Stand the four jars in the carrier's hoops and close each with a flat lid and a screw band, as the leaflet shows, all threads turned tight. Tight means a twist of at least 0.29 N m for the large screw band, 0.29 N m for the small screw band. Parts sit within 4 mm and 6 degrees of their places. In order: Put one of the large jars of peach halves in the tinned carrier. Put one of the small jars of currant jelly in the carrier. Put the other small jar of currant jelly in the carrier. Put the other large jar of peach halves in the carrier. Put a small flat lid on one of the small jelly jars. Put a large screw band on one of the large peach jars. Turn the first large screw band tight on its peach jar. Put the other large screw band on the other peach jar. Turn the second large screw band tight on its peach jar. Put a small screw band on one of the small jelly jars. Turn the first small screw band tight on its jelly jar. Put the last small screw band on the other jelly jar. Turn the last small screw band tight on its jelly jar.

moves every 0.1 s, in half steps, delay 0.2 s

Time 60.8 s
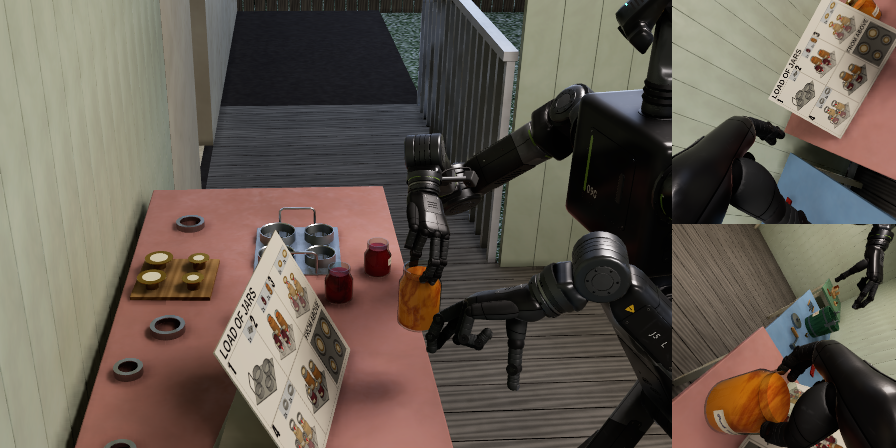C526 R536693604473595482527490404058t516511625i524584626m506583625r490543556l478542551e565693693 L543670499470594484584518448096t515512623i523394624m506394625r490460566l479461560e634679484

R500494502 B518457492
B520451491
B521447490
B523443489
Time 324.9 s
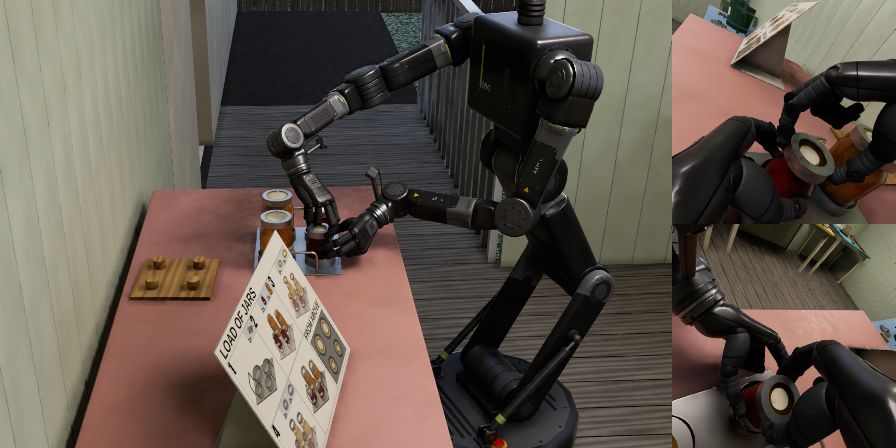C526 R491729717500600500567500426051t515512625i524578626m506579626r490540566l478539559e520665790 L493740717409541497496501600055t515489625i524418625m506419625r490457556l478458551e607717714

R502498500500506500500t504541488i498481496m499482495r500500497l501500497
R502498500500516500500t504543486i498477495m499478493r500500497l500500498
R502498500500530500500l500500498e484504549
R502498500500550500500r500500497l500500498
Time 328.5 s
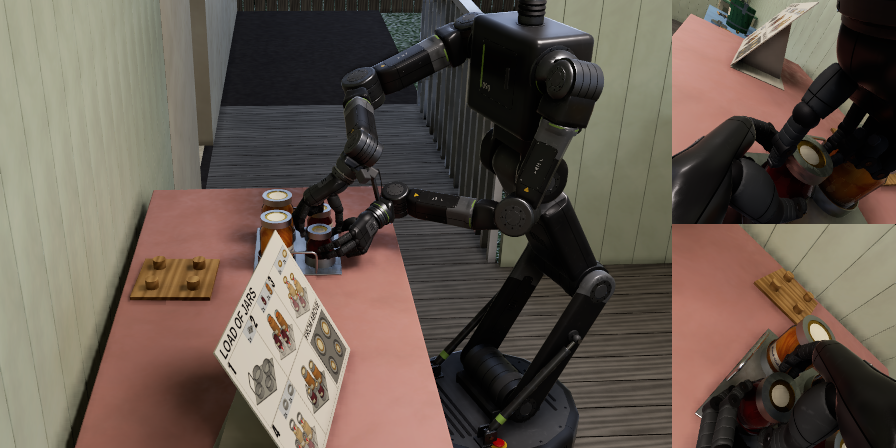C526 R491730717500600501403501476068t515505624i524589625m506588625r490541560l478540555e518669802 L493740717409541496496501600055t515489625i523418625m506419625r490457556l478458551e607717714

R502494500498410500500l500500502e483460535
R502494498498418500500r500500501 Lt502459489
R500494498498426500500
R498496498498432500500
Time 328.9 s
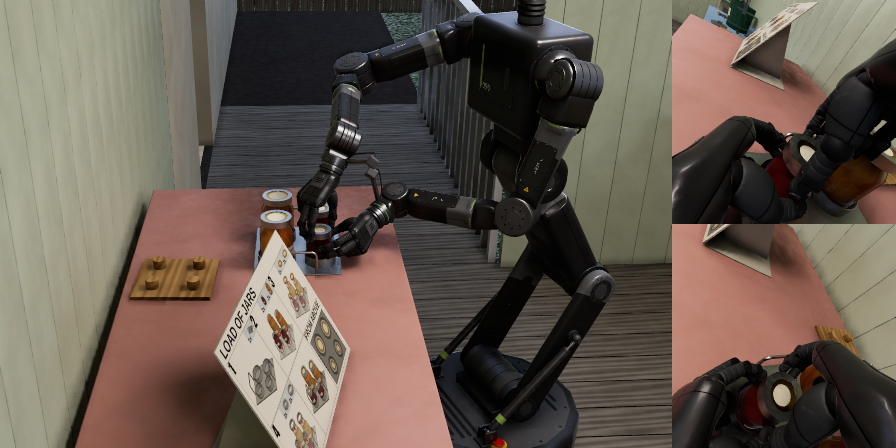C526 R491730718500600501443501418066t515506624i523588625m506588625r490540565l478539559e513663814 L493740717409541496496501600055t515489625i523418625m506419625r490457556l478458551e607717714

R498496500498436500500
R500496498500434498500
R502496498500430500500
R502496498498426500500
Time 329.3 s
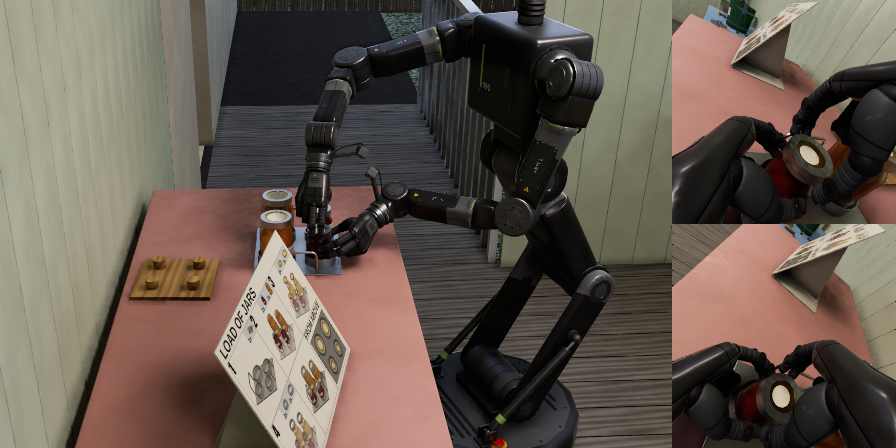C526 R491730718500600501488501401066t515506624i523588625m506588625r490540566l478539560e513661814 L493740717409541496496501600055t515489624i523418625m506419625r490457556l478458551e607717714

R502498500498428500500
R502498498500432500500
R502498498500434500500
R504496498500446500500
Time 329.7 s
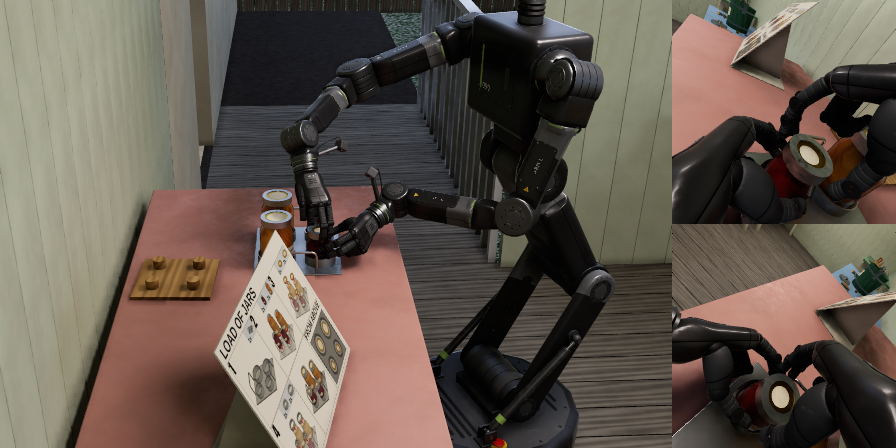C526 R490730718500600500543500410066t515506624i523588625m506587625r490540566l478539560e517666800 L493740717409541496496501600055t515489624i523418625m506419625r490457556l478458551e607717714

R504496500500470502500
hold
hold
hold
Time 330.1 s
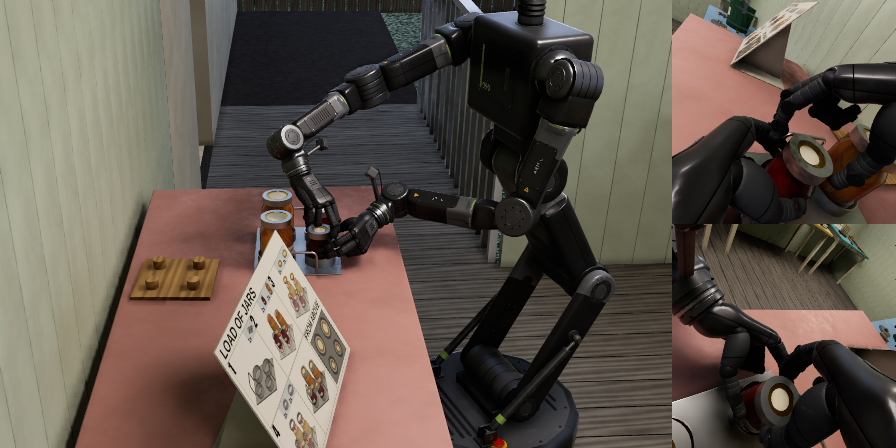C526 R491730717500600500568499427066t515506624i523588625m506587625r490540566l478539560e521664789 L493740717409541497496500600055t515489624i523418625m506419625r490457556l478458551e607717714

Rt500502500i500498500m500498500
R502498500500502500500t500507500i500492500m500492500
R502498500500504500500t500512500i500488500m500488500
Rt500511500i500488500m500488500
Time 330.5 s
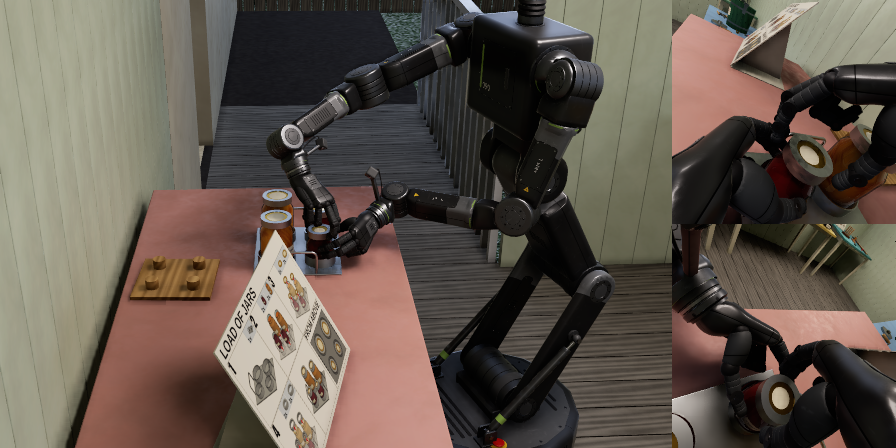C526 R491730718500600500568500427066t515506624i523587625m506587625r490540566l478539560e521664789 L493740717409541496496501600055t515489624i523418625m506419625r490457556l478458551e607717714

R502498500500504500500t500502500i501500500m500500499
Rt501518497i499494499m500494497r500500498l501500498
R502498502500502500500t503535492i498486498m500486496r500500497
R502498502500504500500t504541487i498481496m499481494l501501497
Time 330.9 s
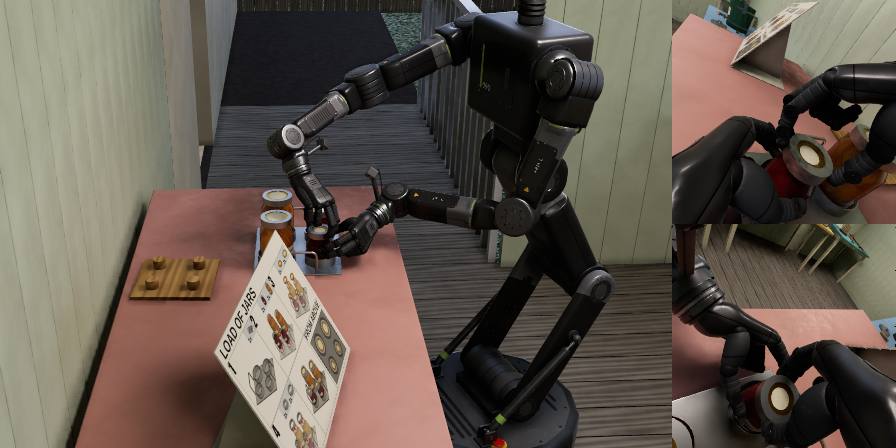C526 R491730717500600500566500425053t515512625i524579626m506580625r490540566l478539560e520665790 L493740717409541496496501600055t515489624i523418625m506419625r490457556l478458551e607717714

R502498500500516500500t504540488r500500497
R502498500500530500500t505542486i498477495m499477493r500500497l501501497
R502498500500550500500t504542486
R502500500500566500500r500500497l500500498e477502580
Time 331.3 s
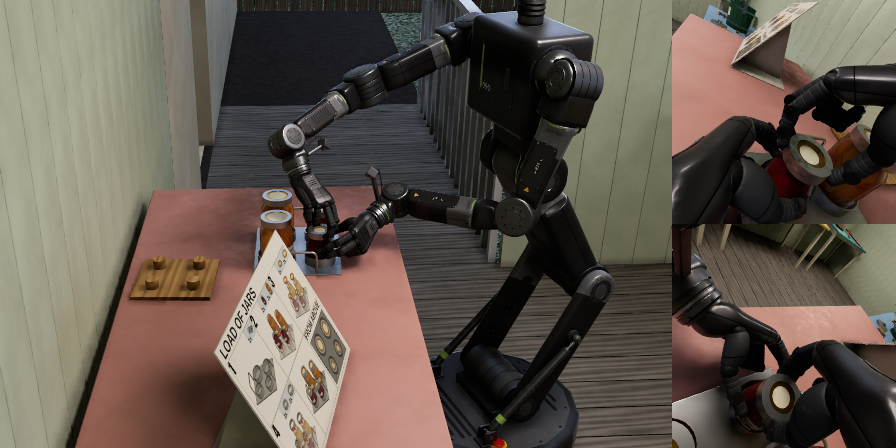C526 R491730718500600500561500420049t515515624i524579625m506579625r490540562l479540556e518666795 L493740717409541497496500600055t515489624i523417625m506419625r490457556l478458551e607717714

R502500502500574500500t504541487m500478494l500500498
R502500502500574500500t503539488i498479496m500480495r500501497l500500498
R502500500500574500500t503535490i498481496m500481495l500501498
R502500500500570500500t503534491i498482497r500501498
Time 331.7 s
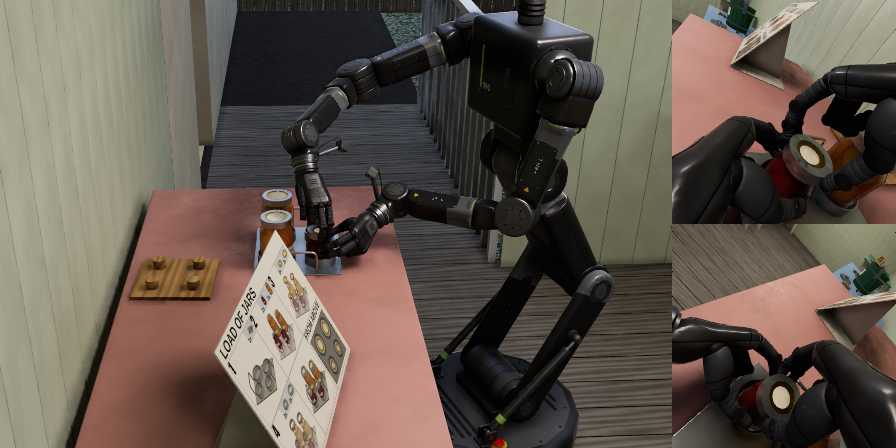C526 R491730718500600501519501402049t515515625i524579625m505579625r490540559l479540553e514665810 L493740717409541497497501600055t515489624i523417625m506419625r490457556l478458551e607717714

R502500500498568500500t503533492m500482496r500501499l500501499e498500522
R502500500500568500500t503532492r500501499l500501499
R502500500500574500500i499483497m500483496r500501499e508526501
R502502500500580500500
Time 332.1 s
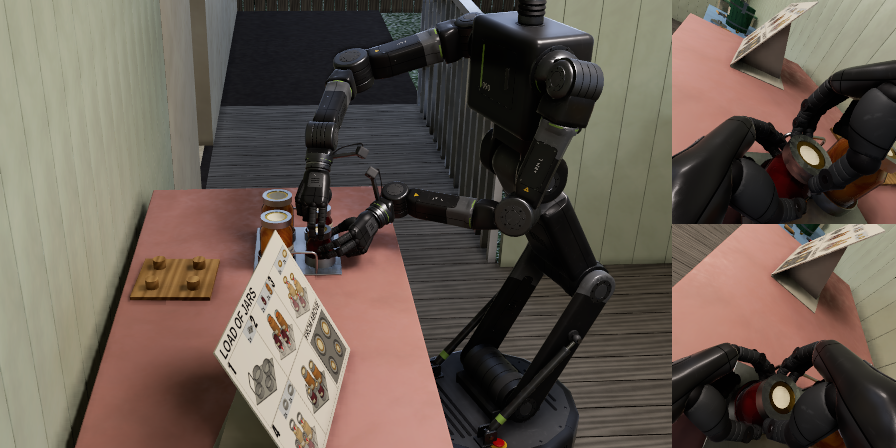C526 R491730718500600500477500403049t515515625i523579625m506579625r490541557l478541552e513662814 L493740718409541497497501600055t515489624i523417625m506419625r490457556l478458551e607717714

R502502500500588500500
R502502500502598500500t503534491i498481497m500481495r499501500e516528451
R502502500502606500500
R502502500502612500500
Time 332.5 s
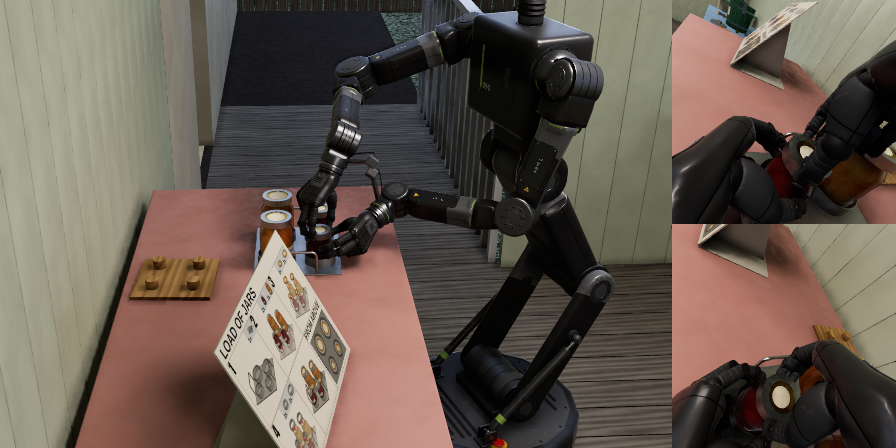C526 R491730718500600500429500429049t515515624i524579625m506579625r490542556l478542551e515668813 L493740718409541497497501600055t515489624i523417625m506419625r490457556l478458551e607717714

R502502500502614500500e539520403
R502502502502614498500e543506393
R504502502502606498500e541488395
R504502502502568500500
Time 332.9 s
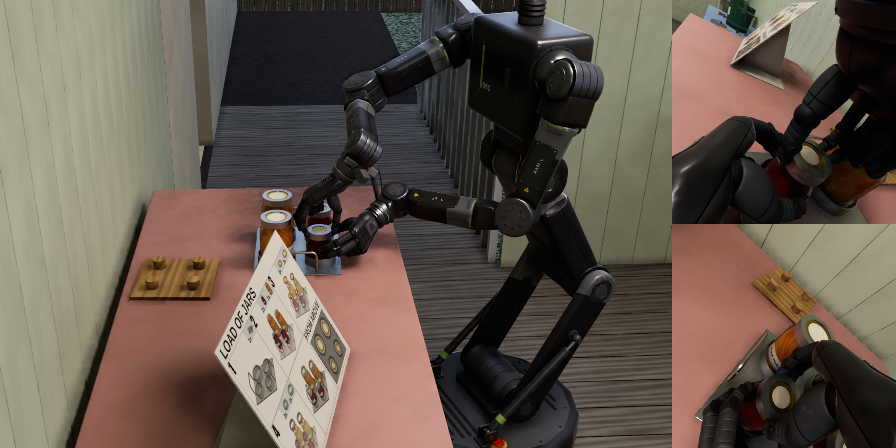C526 R490730717500600499400500498049t515515624i524578626m506579625r489543556l478542551e521673797 L493740718409541497497500600055t515489624i523418625m506419625r490457556l478458551e607718714

R506502505502528500500t509532492i497484497m499481495
R505502507t513531493m498481495 L500500498500498500500
Rt515529493i497486497
Rt515529494m497482495
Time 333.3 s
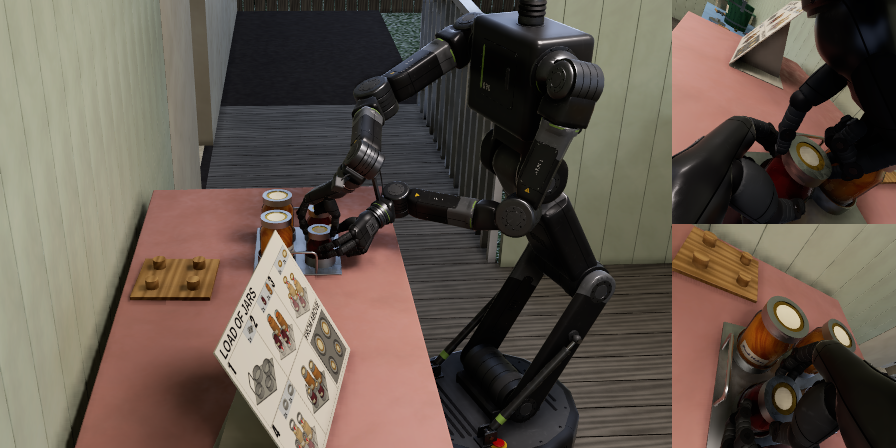C526 R490730717499600499411499545048t507516624i525577626m508580625r489543556l478542551e526671784 L493740718409541498498500600055t513489624i523418625m507419626r490457556l478458551e607718713

Rt507515498i498493499m499491498 Lt503479497i499510499m500511497
R504502502502506496500t497500500i500500501m501500500 Lt501500500i500501500m500501500
Ri500501500m501501500 Lt500501500i500499500m500499500
R506500503500506498500t497499500i500501500m500501500 L502500498t499501500i500498500m500498500
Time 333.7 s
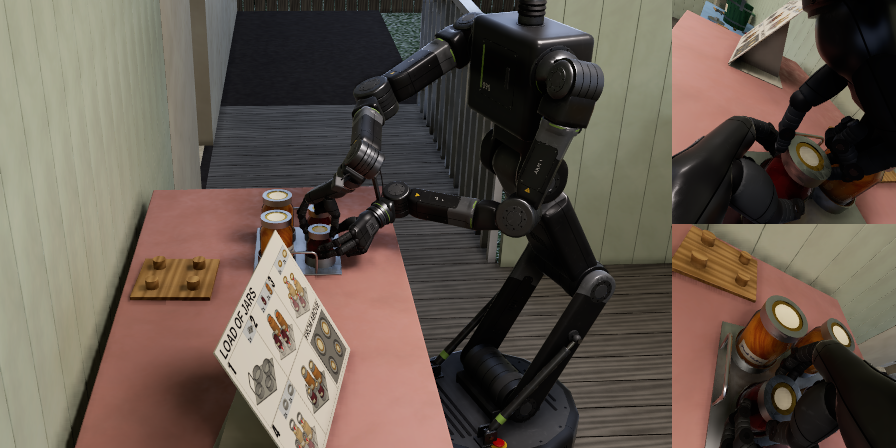C526 R490730717499600500411499545049t511515624i525577625m508581625r489543556l478542551e526671783 L493740718409541498498500600056t513489624i523418625m507418626r490457556l478458551e607718713

Rt499499499i500502499m500502500 Lt499500500i500497500m500497500
R504498502t499498499i500502500m500502500 Lt499501500i500497500m500497500
R502484502500502500500t502492500i499508500m499508500r500499502l501498502e494486497 L512492501t501507500i500492500m500492500r500500503l500501503
R502464500t505492501i498509500r500498506l501498503e486470499 L530486503t502511500i500489500m500490500r500501504
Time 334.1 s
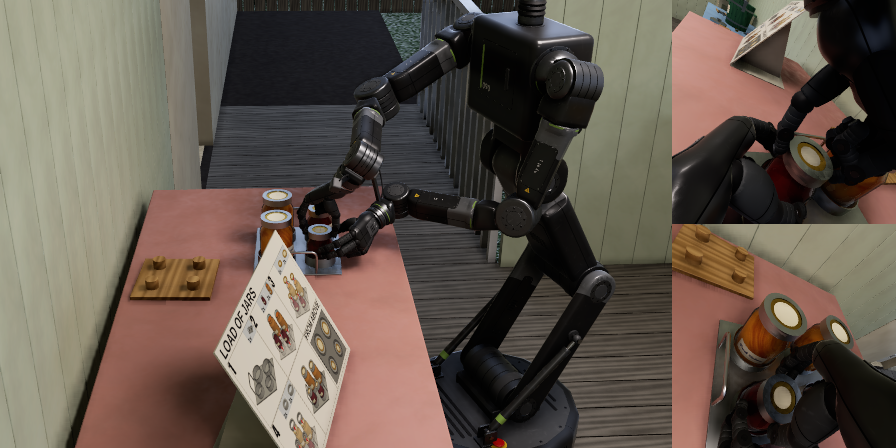C526 R491731717500600500412500548054t508512624i526580625m508583625r489543556l478542551e527671783 L493740717409541497497500600062t513493624i524415626m507416626r490457556l478458551e607718713

R499450510496500502500t505495501i498505500m498504500r500499505l501498506e474466518 L548482500498500500500t502507500i500492500m499493500r500502507l501502506
R498446528490500503500t504499501m499499500e464474549 L558482497496502496500t501501500i500498500m499498500
R487446555483496509500t503501500i500499500r500500502 L559486489493504489500i500502500r500500504l500500503
R479446580479492514500m500498500r500500502l500500502 L558492481488506479500r500500502l500500502
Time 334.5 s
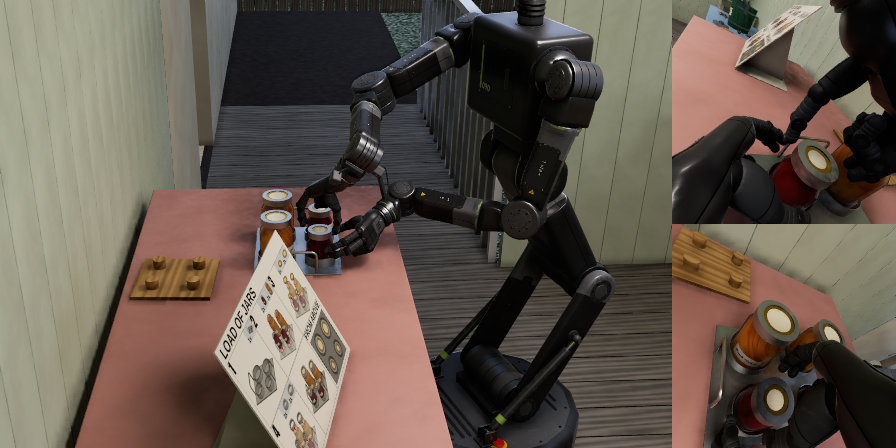C526 R491725718499600499413500549069t512505624i524588626m507590625r490541561l479540555e524667784 L499739717409541497497500600081t515502624i524405626m507407626r490459560l478460554e612719712

R469450598478486518500l500500502 L555496471484506473500t500499500r500500502l500500502
R465456603484482521500r500500502 L551498466483508470500
R463464603492476521500e482476639 L550500460483510468500r500500502
R463472603500474520500e496482632 L550498458483510468500
